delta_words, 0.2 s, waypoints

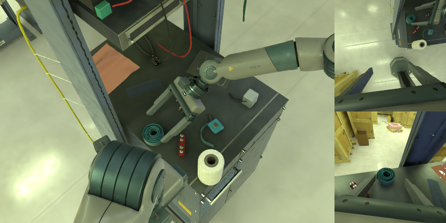R -98 916 490, -69 64 -33, -42 1 91, 104. L -70 601 118, 0 100 0, 71 0 71, 128. Camera 2001, -6 86 51, 100 7 0

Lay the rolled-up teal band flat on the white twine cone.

R right 6 up 17 near 11 tipaway 1 L left 1
